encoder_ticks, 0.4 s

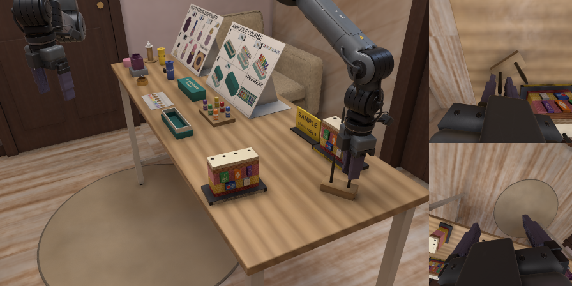R joints 13 -7 -42 100 8 -114 35, 390 43 1110, 0 0 -100, 0 -100 0, 94. L joints -22 58 8 33 -56 -2 -22, 79 755 896, 0 -1 -100, -72 -69 0, 22. Torso joints 678. Base. Camera 937 906 1481, -71 -48 -51, -53 84 -5
2190,1971,1568,3189,2143,748,2446,94,1797,2704,2134,2427,1412,2021,1793,22,678,0,0,2048

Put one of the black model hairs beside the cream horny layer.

2190,1971,1568,3189,2143,748,2445,94,1798,2703,2132,2426,1413,2020,1792,0,678,0,0,2048
